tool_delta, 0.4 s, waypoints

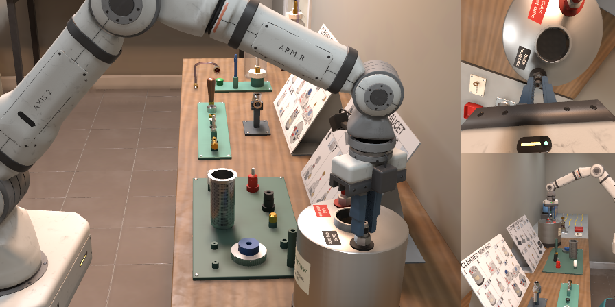R 211 531 927, 0 100 -1, 86 0 50, 14. Camera 1556, 0 40 91, 100 -1 0

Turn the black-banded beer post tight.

R500500500499500601494
